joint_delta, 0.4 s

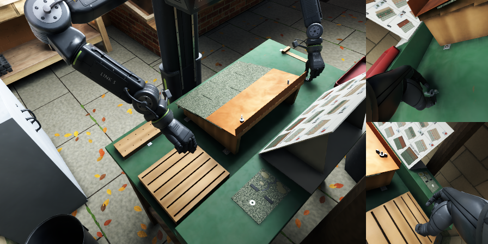R joints 84 93 -127 117 38 -18 40, 370 -381 1001, -1 1 -100, 96 29 0, 29, tips 12 10 104, 13 68 105, 5 36 62, -8 34 56, -18 33 50. L joints 18 65 -68 81 117 -11 -64, 387 367 841, 0 0 -100, -81 58 0, 13, tips 13 -21 104, 12 -57 106, 5 -36 62, -8 -34 56, -18 -33 50. Torso joints 925. Base. Camera 724 -628 1625, -53 38 -76, 65 76 -8

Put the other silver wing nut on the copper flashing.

R500500500500501500499500t500500500i500500500m500500499r500500499l500500500 L500486495480532504463493t500497500i500505500m500500500r500500499l500500500 B500500500
